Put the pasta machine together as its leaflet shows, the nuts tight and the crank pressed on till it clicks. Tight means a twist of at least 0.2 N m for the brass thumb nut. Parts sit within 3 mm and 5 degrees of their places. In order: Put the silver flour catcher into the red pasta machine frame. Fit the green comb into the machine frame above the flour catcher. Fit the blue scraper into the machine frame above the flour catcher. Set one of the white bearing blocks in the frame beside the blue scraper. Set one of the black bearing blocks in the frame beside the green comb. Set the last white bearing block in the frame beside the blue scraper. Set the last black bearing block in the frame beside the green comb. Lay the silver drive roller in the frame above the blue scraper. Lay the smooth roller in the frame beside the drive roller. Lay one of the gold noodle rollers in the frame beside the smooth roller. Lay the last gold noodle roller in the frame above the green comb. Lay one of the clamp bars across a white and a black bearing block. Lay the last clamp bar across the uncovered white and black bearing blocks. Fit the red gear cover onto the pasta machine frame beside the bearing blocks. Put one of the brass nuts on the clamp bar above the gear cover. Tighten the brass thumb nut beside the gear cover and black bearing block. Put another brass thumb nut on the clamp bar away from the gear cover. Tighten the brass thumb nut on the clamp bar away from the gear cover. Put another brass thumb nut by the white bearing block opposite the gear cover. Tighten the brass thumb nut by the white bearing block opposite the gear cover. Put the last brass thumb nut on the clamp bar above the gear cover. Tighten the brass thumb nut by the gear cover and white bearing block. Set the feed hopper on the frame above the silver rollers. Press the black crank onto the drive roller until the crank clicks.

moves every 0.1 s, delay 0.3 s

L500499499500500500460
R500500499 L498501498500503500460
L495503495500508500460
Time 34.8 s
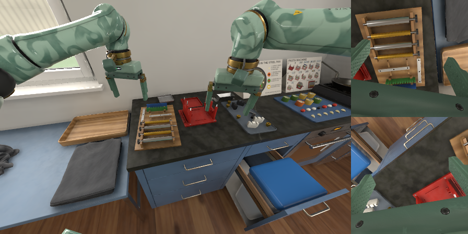C539 R543560329500600499402500520110e596508279 L458559352501600500402501520110e404522308 E512539

R500499499 L491505492500514500466
L487508489500520500500
L484510487500524500500
L482511485500527500500
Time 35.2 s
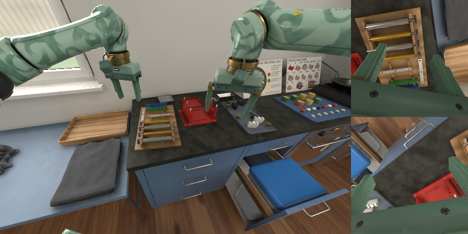C539 R543561329500600499402500520110e596508279 L456560351501600500405501531040e402524307 E512539

L481511484500528500500
L481511484500528500500
L482511484499528501500
L482512484499529501500
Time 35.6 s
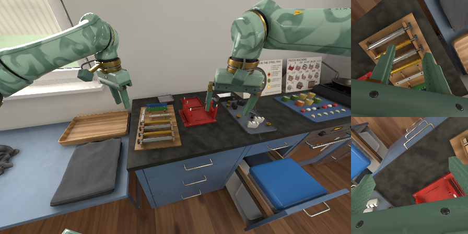C539 R543560329500600499402500520110e596508279 L449565345501600501423500564040e394530303 E512539

L482512484499529500500
L481512484500528500500
L483510485500526500500
L485509487500523500500
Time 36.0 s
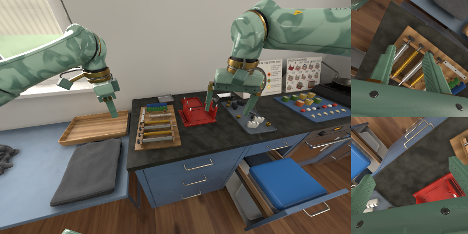C539 R543560329500600499402500520110e596508279 L440571337501600500460500592040e386536297 E512539

L489507490500518501500
L492505493500512501500
L495502496499507500500
L498501498499503500500
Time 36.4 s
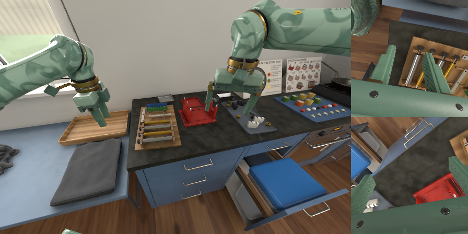C539 R543560329500600499402500520110e596508280 L434574333500600501490499600040e381540290 E512539

hold
hold
hold
hold
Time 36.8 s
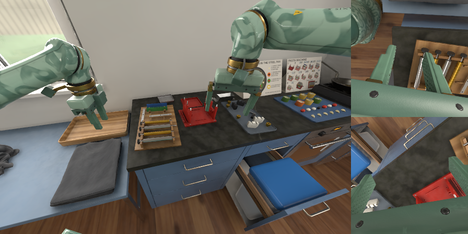C539 R543560329500600499402500520110e596508279 L433575332500600500494500600040e380541289 E512539

hold
R499500499500500501500
R497500499500501502500
R494500498499501504500e501501500
R490500498499502507500e502500499
R486500497499502509500e504501498
R483500495498503511500e505502498
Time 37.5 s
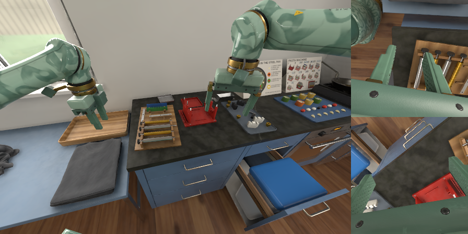C539 R543561329498600499402498521110e596508280 L433575332500600500494500600040e380540289 E512539

R480499495498505514500e506503498
R477496495497507517500e507504498
R473493494496508519500e508505498
R470490494495509521500e508505498
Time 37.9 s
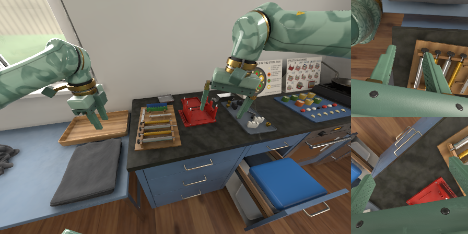C539 R535561328481598497405482526110e598509279 L434575332500600500494500600040e380541289 E512539

R468485495493511524500e509505497
R467480496491514526500e510506496
R468474498489516528500e511507496
R469468501487519529500e512507495
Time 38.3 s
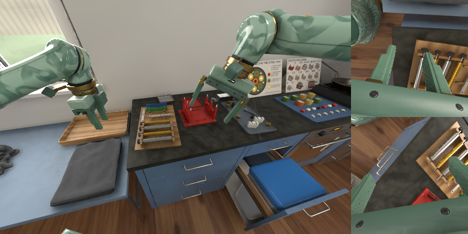C539 R523557326453588494418459541110e601510278 L434575332500600500494500600040e380541289 E512539

R472462505485521531500e512507495
R477458510482523532500e512508495
R485454517478526533500e513510495
R493453523475527533500e514511494
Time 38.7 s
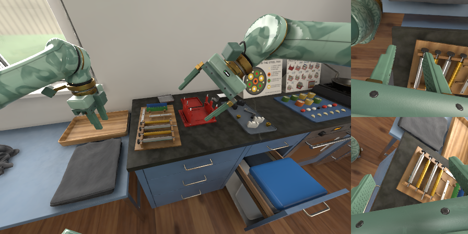C539 R510544326421561498453443567110e605512276 L434575332500600500494500600040e380541289 E512539

R503456529473528533500e513509493
R513460535470530534500e513509493
R523467540466530534500e513510493
R532477542464530533500e513510492
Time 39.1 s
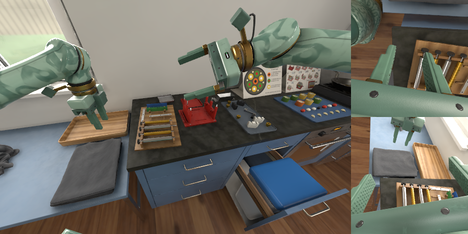C539 R506528334405528514501458591110e610516274 L434575332500600500494500600040e380541289 E512539

R540490543462531532500
R547503541460531530500
R552516535459530530500
R555529528458531528500e513510490
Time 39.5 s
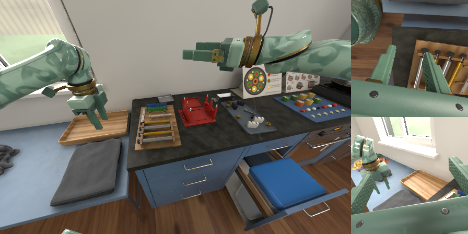C539 R516516351413500550549517586110e615519271 L434575332500600500494500600040e380540289 E512539

R556541519457531526500e513512490
R557550508457530524500e512509489
R558556496457531523500e512507487
R558557483458531519500e513505484
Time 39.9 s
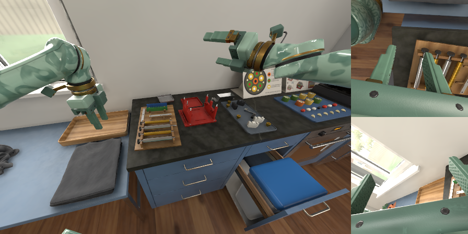C539 R541528365446513583554581522110e620523267 L433575332500600500494500600040e380541289 E512539

R556555471460530516500e513506483
R553550462462528513500e514505480
R550545454464527511500e512505481
R545537450467525508500e512506480
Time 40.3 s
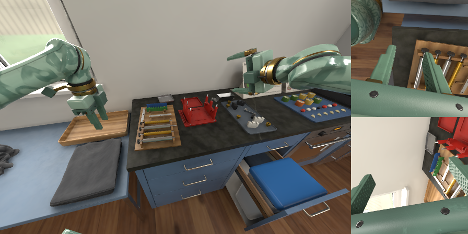C539 R562548361471548583527587459110e626526260 L434575332500600500494500600040e380541289 E512539

R541530447470522505500e512505478
R536524446473519504500e509504481
R532519447475517502500e509503480
R528515449477515501500e507504483
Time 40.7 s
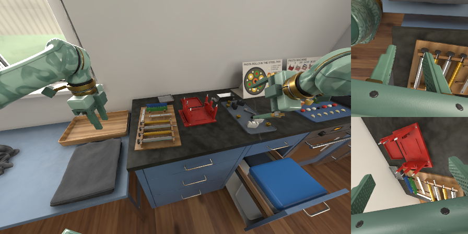C539 R584567339490583555488554417110e631529250 L433575332500600500494500600040e380540289 E512539

R524511452479513501500e506504484
R520507457481510500500e505503486
R518504461484508500500e504503487
R515503466487507499500e504503487
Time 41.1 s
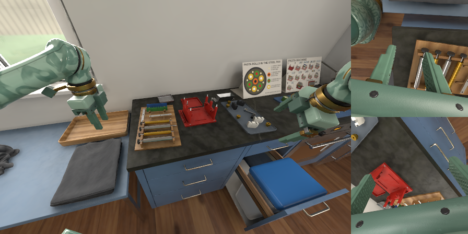C539 R594573321496595531469528409110e635531242 L433575332500600500494500600040e380541289 E512539

R513502470489505499500e503504490
R510500476490504499500
R508500481492503499500
R506500486495502499500
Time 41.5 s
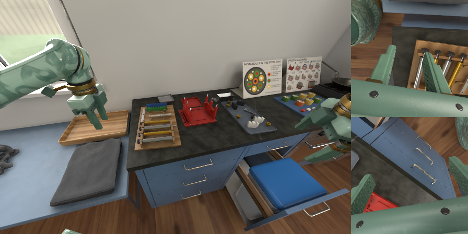C539 R601575305499599511459509409110e637532236 L433575332500600500494500600040e380540289 E512539

R505500490497501499500
R503500494498501500500
hold
hold
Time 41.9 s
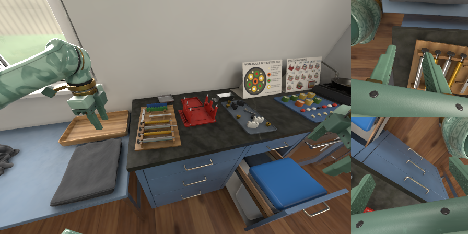C539 R604575298500600502456501410110e637533233 L434575332500600500494500600040e380541289 E512539

hold
hold
hold
hold
hold
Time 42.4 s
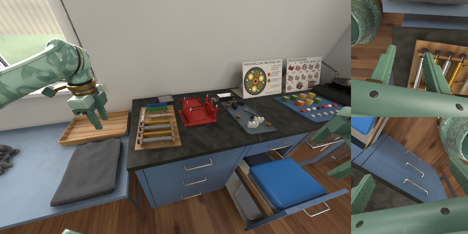C539 R605575297500600500455500411110e637533233 L434575332500600500494500600040e380541289 E512539

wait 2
B503498500
B506497499
B509495498
B511493498
B514492498
B516491498
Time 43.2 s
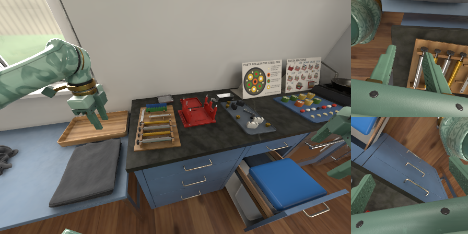C539 R605575297500600500455500411110e637533233 L434575332500600500494500600040e379541289 E512539

B519489497
B522487497
R501500500 B523487496
B525486496
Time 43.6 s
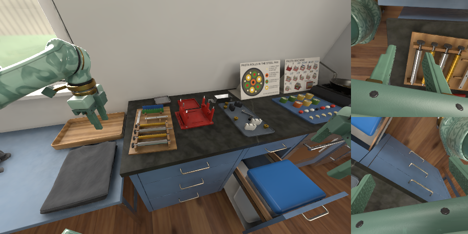C539 R605575297500600500455500411110e638533234 L434575332500600500494500600040e380541290 E512539

B527484496
B529483496
B530483495
B531482495
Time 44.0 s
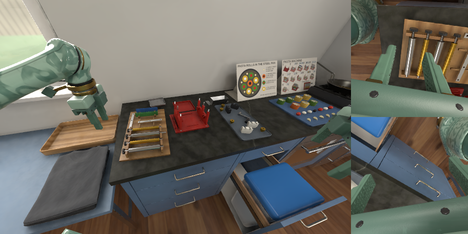C539 R605575297500600500455500411110e638533234 L434575332500600500494500600040e380541290 E512539

B531482495
B532482495
B532481495
B532481495
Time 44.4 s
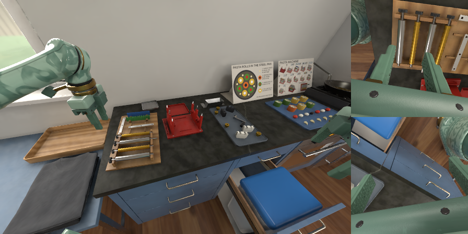C539 R605575297500600500455500411110e637533233 L433575332500600500494500600040e380541289 E512539

B532482495
B531482495
B530483495
B529483496
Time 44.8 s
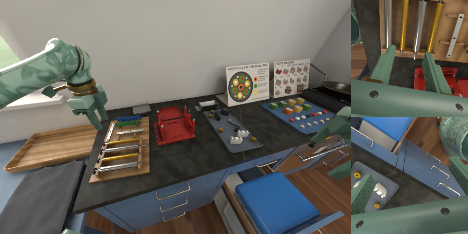C539 R605575297500600500455500411110e637533233 L433575332500600500494500600040e379541289 E512539

B528484496
B526485496
B525486496
B522487497
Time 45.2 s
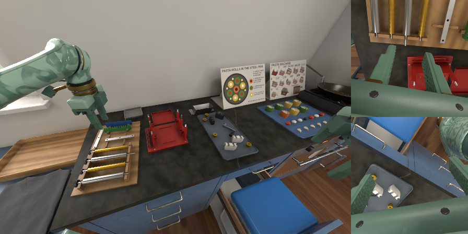C539 R605575297500600500455500411110e636533232 L433575332500600500494500600040e378541288 E512539

B520488497
B518490497
B515491497
B513493498
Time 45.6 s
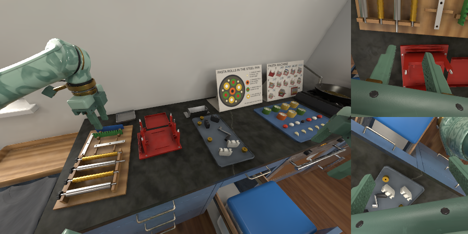C539 R605575297500600500455500411110e637533233 L433575332500600500494500600040e380541289 E512539

B510495499
B507496499
B504497499
hold
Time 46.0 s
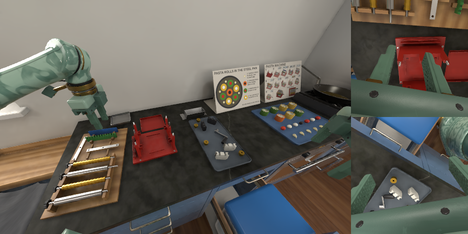C539 R605575297500600500455500411110e637533233 L433575332500600500494500600040e379541289 E512539

hold
hold
hold
hold
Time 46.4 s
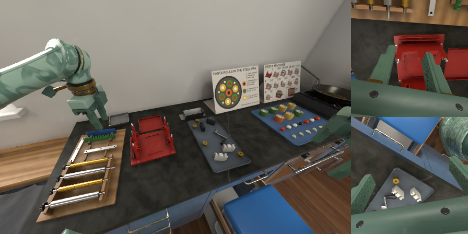C539 R605575297500600500455500411110e637533233 L434575332500600500494500600040e380541289 E512539

hold
R500502500 L500502500
R500509500e501513502 L500509500e500507501
R500517500e502523503 L500517500e499515501
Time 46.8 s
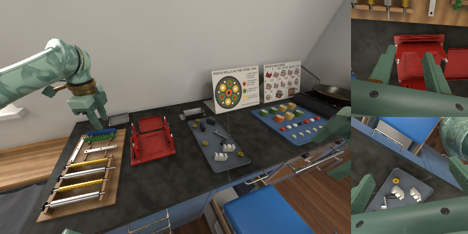C539 R605575297500600500455500411110e637533233 L433575332500600500494500600040e380541289 E512539

R500524500e502528503 L500523500e499520501
R500523501e502524502 L500523501e499519501
R500520500e502521502 L499520500e499517502
R500519499e502523502 L499519499e499519502
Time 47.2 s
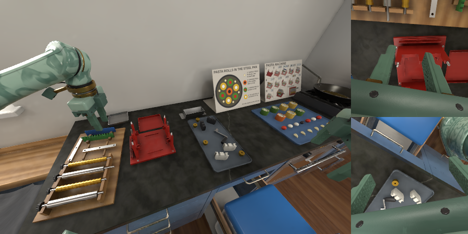C539 R605577296500600500455500411110e638536233 L433576331500600500494500600040e379541288 E512539

R500521499499500500500e502526503 L500521500e499522503
R500524500e502528503 L500524500499500500500e499524503
R500523500e502527503 L500523500e499523503
R500521499e502525502 L500521499e499523503
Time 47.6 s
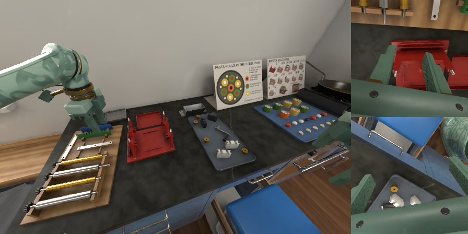C539 R604577293500600500455500411110e638537231 L433577328500600500494500600040e378540286 E512539

R500520499e502525501 L500520499e498522502
R500518499e502524501 L499518499e498521502
R500513499501500500500e502522502 L500512499501500500500e499518502
Re501513500 L500505499e498511501
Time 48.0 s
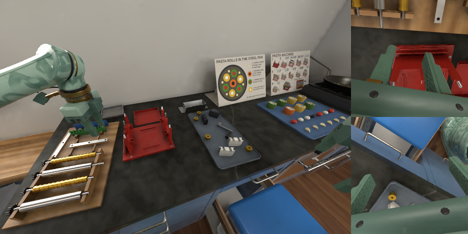C539 R604577290500600500455500411110e638538228 L432577325500600499494501600040e377541284 E512539

R499500499
hold
L500500499
hold
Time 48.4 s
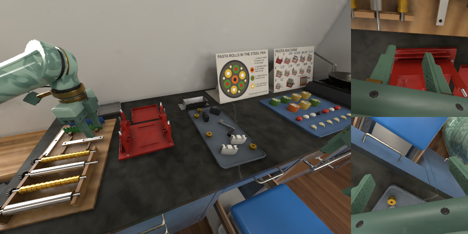C539 R603574287500600501455501411110e638538226 L431574322500600500494500600040e376540282 E512539

L500501501500500500484
L497502507500499500500
L494505516500498500500
L491508526500496500500
